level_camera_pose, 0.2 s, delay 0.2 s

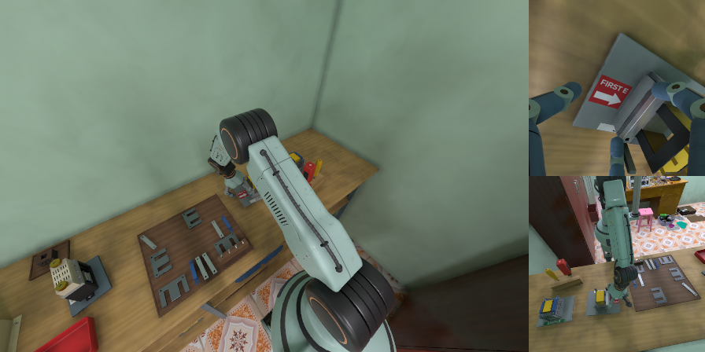R -119 716 567, 23 96 15, 83 -28 49, 88, tips 0 -52 146, 45 26 146, -45 26 146. Base. Camera 768, 0 73 68, 100 0 0
R470679392523596515583472549088t500500500i500500500m500500500 B500500500

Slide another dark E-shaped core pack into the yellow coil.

R467677390523596514583473549063t500513500i490494500m510494500
